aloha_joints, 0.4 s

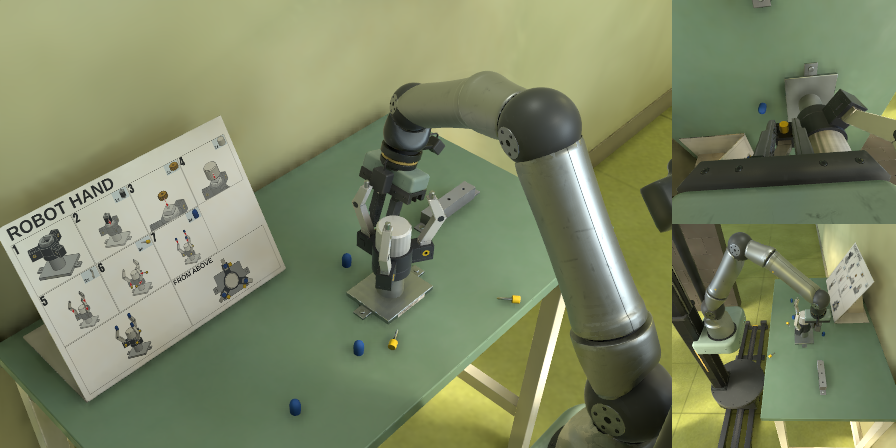R joints 2 29 -19 95 28 66 57, 554 -81 107, 0 30 -95, -100 1 0, 22. Torso joints 418. Base. Camera -166 775 1073, 53 -54 -65, -72 -70 0
[0.036, 0.510, -0.330, 1.661, 0.497, 1.148, 1.004, 0.20, 0.418, 0.000, 0.000, 0.000]

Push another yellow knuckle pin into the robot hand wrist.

[0.083, 0.426, -0.386, 1.672, 0.472, 1.214, 1.052, 0.31, 0.418, 0.000, 0.000, 0.000]
